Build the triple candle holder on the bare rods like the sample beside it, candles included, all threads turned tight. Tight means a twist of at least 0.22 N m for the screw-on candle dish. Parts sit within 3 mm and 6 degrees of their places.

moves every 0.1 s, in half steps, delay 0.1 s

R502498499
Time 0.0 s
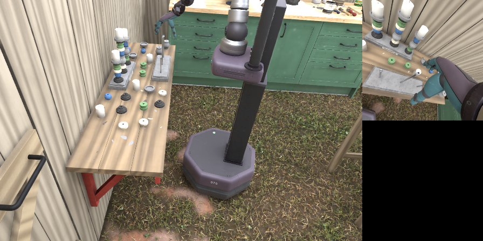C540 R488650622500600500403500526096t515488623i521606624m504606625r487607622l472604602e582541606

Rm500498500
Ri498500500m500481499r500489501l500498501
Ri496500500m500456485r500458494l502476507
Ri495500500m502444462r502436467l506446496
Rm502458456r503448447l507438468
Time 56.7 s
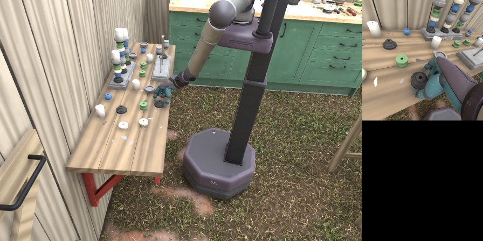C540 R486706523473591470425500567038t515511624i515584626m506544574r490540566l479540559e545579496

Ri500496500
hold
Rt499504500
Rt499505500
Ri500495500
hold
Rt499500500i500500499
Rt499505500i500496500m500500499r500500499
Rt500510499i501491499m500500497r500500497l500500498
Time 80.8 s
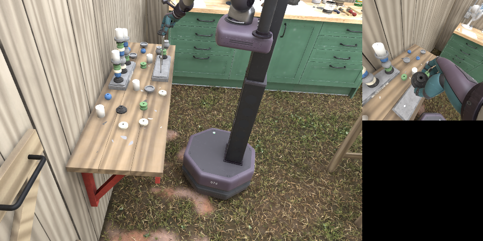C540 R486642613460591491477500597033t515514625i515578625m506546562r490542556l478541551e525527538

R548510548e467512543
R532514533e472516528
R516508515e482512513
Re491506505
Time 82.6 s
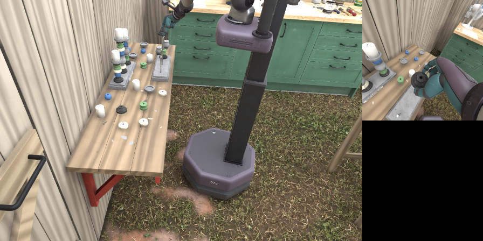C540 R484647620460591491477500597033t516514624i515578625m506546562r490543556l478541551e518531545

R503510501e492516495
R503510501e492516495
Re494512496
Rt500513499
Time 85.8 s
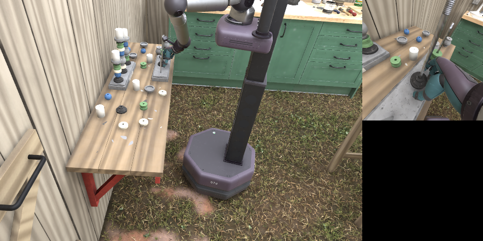C540 R487694620460591491477500597046t515504624i515588625m506544573r490540563l478540557e501583541

R550442468498492501500m500500501r500500502l500500502e515460466
R547450450498490501500r500500502e523466455
R540466425500488500500e538474432
R532482404500486500500l501499501e553482414
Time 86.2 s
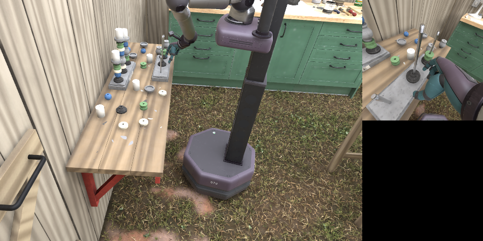C540 R494685615461591489473500596046t515505624i515588625m506544574r490540565l478540559e503578536

R521500387500484500500
R513512377500482500500
R499520374500482500500e583492404
R486520375500480500500e587492413
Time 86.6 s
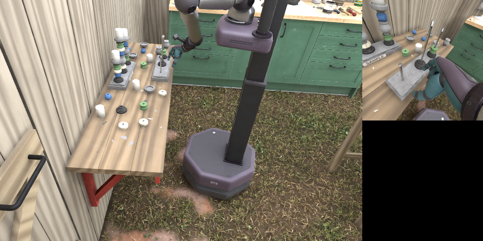C540 R498684597462591486465500594046t515505624i515588625m506544574r490540566l479539560e514575521

R470518377498478501500e583488426
R456514380498478501500
R439510386498478501500
R429506392500476500500
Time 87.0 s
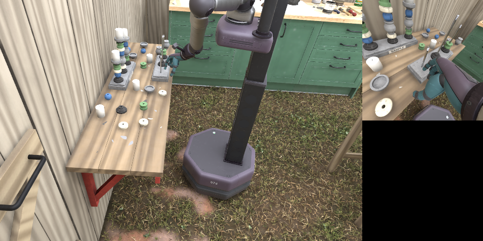C540 R494687575464591481454500589046t515505624i515588625m506544574r490540566l479539560e528573507

R418504398500476500500e536482478
R414504402500474500500e528492483
R412506403500476500500
R412508405500476500500
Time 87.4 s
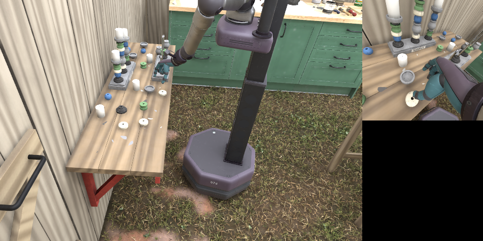C540 R479689554467591476440500580046t515505624i515588625m506544574r490540566l479539560e536570502

R412510403500476500500
R412510405500476500500
R412510403500476500500
R414508402498476501500
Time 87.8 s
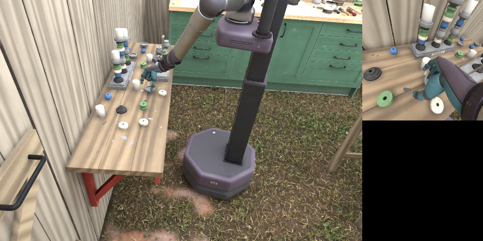C540 R465691539471592472430500572046t515505624i515588625m506544574r490540566l479539560e536571502

R414506402498476501500
R416504404499476503500
R423506411501478502500
R434508422500482500500
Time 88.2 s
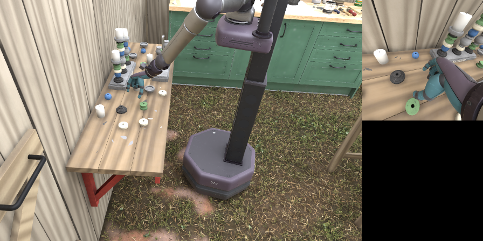C540 R448693520476591467420500560046t515505624i515588625m506544574r490540566l479539560e532576504

R453514443500486500500
R471518464
R487514483
hold
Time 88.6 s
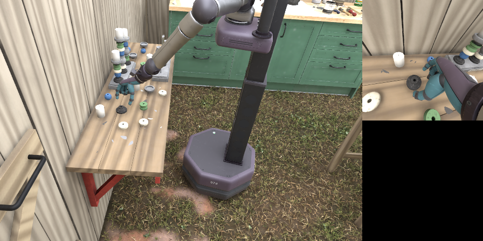C540 R440695510479592466415500553046t515505624i515588625m506544574r490540566l479539560e530579505

hold
hold
hold
R503498503500498500500
R503500501
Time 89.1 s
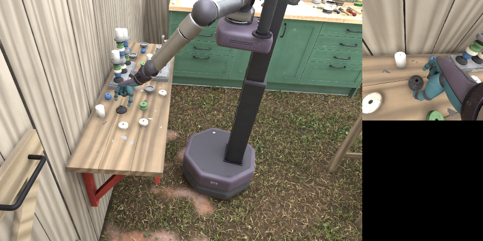C540 R440696509478591466415500553046t515505624i515588625m506544574r490540566l479539560e530581505

R500508500
R499520496t500502500i500499500
R496534495t500506500i501495500m500500499r500500499l500500499
R496544491t500505500i500495500m499500500r499500500
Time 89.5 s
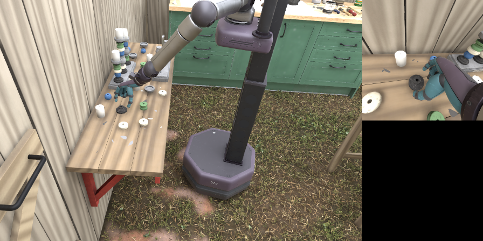C540 R439699509479592466415500552044t515507624i515587625m506544574r490540566l479539560e529584505

R497542493t500505500i500495500m500500501
R500534494t500505500i500495500m500500501r500500501
R499518498i500495500
Rt500504500i500495500
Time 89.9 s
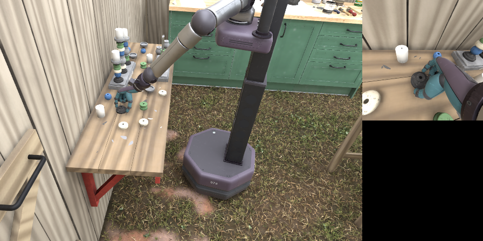C540 R438706507479591466415500552035t515512624i515581625m506544575r490540566l479539559e530592505

Rt500501500i500499500
Rt500505500i500495500m500500498r500500499
Rt500510499i501490499m500500497r500500497l501501498
Rt500512499i501489499m500500497
Rt500513499i501488499m500500497r500500497l501500497
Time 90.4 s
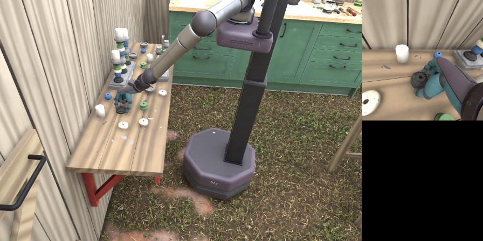C540 R438706507479591465415500552033t515513624i515579625m506544572r490540564l479540557e530592505

Rm500500497r500500497l500500498
Ri501488499m500500497r500500497l500500498
Rm500500497r500500497l500500498
hold
Rm500500497r500500497l500501498
hold
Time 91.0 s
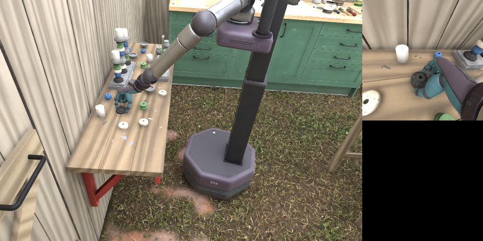C540 R438706507479591465415500552033t515514624i515579626m506544567r491540559l479540554e530592505

Rm500500497r500501498l500501498
hold
R503498503m500501498r499501499l500501498
R507488508
R512474519500502500500
R525458542m500500499r500501499e499452496
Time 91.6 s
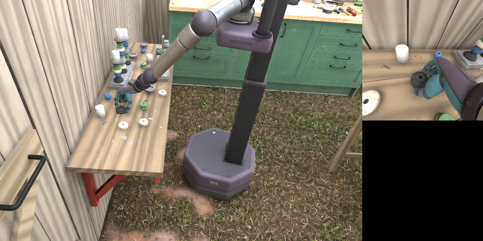C540 R439705508479591466415500552033t515514624i515579626m506545563r490541557l478541551e530590505

R538450565498504501500e494434502
R555450588500506500500e489424511
R562446601500508500500i501488498r500502499e483418517
R565446608500508500500
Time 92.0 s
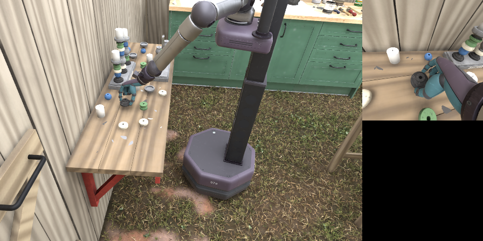C540 R445697519478591466416500555033t515514624i515579626m506545563r490542556l478541551e528577506

R564438606500508500500
R565438608500510500500
R564438606500510500500t501512498i501489498
R565438608500510500500t500508499i500493499e484434536
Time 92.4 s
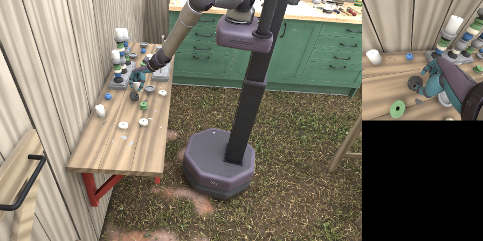C540 R456687538476591467420500559017t515524623i516568624m506545563r490543556l478541551e525564512

R563442604500508500500t500499501i499501502m500499512r500497510l501498509e484442536
R546458575500506500500t500498502i499503502e490462525
R526478539t499500502i499501502
Rt500503500i500496500
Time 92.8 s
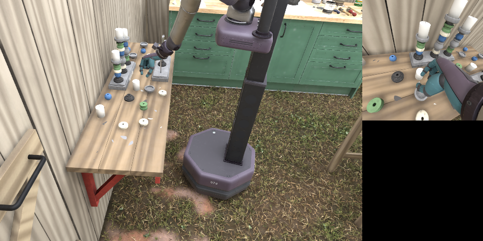C540 R464678553474591469422500563014t515526624i516567625m506543571r490541563l479539557e523556516

Rt500506500r500500501
R503498501t500506500i500494500
hold
Rt500505500i500495500
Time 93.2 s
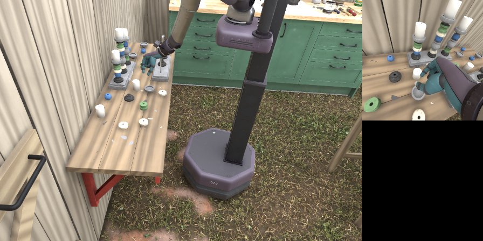C540 R465678554474591469423500563006t515532625i515562626m506544574r490540566l479539560e523556517

Rt500505500i501494500
Rt500505500i501495500
Rt500505500i501495500
Rt500501500i500497500
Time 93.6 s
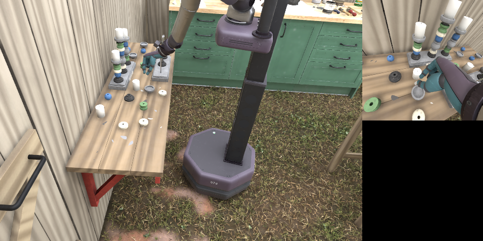C540 R465678554474591469423500563000t515537625i516556626m506544575r490540566l479539560e523556517

R499500498498504501500t500485500i499515500
R495500493496508501500t500472500i499528500
R492504486493516505500t500469499i499532499
R489510483491526510500
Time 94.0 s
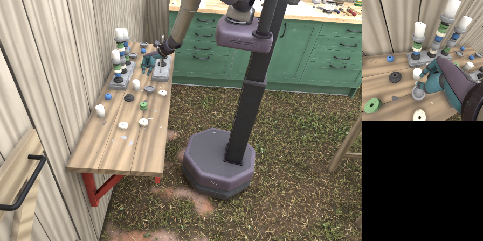C540 R465678553473591468424500565023t515521625i516573626m506544575r490540566l479539560e523556516

R488516481487534516500
R490516480486538518500i500503500
R490514480484538521500
R491512482484538521500
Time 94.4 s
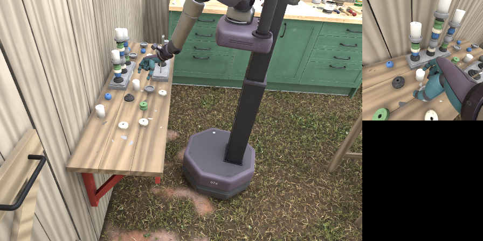C540 R462680550459585468439500579046t515505624i515589625m506544575r490540566l479539560e529563508

R492512484487540522500e567570440
R491512482488540524500e588584432
R491512482491536523500e599596434
R490510480492530518500e597594446
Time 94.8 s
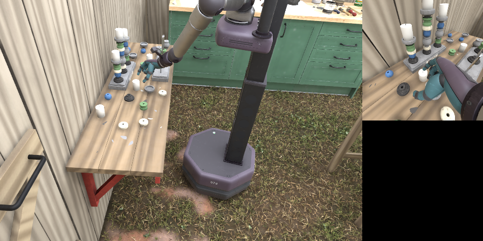C540 R459682547443578473456500590046t515505624i515589625m506544575r490540566l479539560e537572501

R489508483495526515500
R487510477495522510500
R480518471497516503500e476496509
R476522471501506491500
